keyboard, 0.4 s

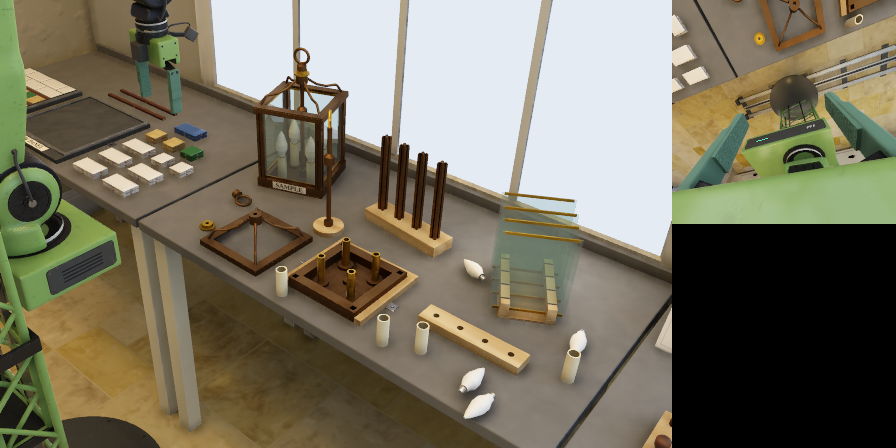R -359 617 1425, 0 100 0, 70 0 -72, 104. Base. Camera 1029, 1 54 84, 100 -2 0

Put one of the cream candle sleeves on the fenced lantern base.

> f34
